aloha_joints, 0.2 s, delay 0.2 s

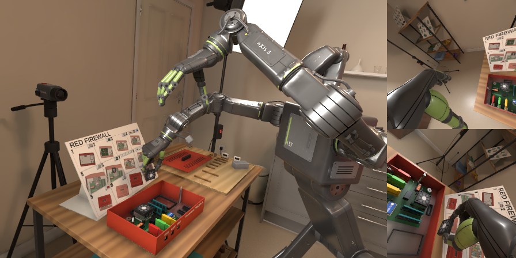R joints 94 35 -105 82 70 -47 27, 625 -157 155, 7 -16 -98, 88 48 -1, 20, tips 15 24 124, 14 72 125, 6 45 63, -10 43 56, -22 42 51. L joints 111 23 -69 72 71 -99 45, 578 120 478, 0 0 -100, -100 0 0, 96, tips 15 12 123, 21 -106 124, 4 -106 125, -13 -107 122, -28 -104 102. Torso joints 440. Base. Camera 708 723 568, -25 -93 -25, -97 23 11
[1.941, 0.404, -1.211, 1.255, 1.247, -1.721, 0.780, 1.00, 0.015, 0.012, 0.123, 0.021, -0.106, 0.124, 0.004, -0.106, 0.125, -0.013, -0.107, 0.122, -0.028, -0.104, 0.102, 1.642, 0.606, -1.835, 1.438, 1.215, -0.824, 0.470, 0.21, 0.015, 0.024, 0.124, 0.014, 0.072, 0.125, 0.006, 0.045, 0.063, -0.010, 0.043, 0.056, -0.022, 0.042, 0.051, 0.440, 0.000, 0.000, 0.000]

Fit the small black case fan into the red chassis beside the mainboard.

[1.937, 0.407, -1.211, 1.265, 1.246, -1.720, 0.787, 1.00, 0.015, 0.012, 0.123, 0.021, -0.106, 0.124, 0.004, -0.106, 0.125, -0.013, -0.107, 0.122, -0.028, -0.104, 0.102, 1.488, 0.360, -1.754, 1.005, 1.501, -0.689, -0.090, 0.04, 0.017, 0.051, 0.115, 0.018, 0.045, 0.116, 0.006, 0.045, 0.063, -0.011, 0.043, 0.056, -0.022, 0.042, 0.051, 0.443, 0.000, 0.000, 0.000]
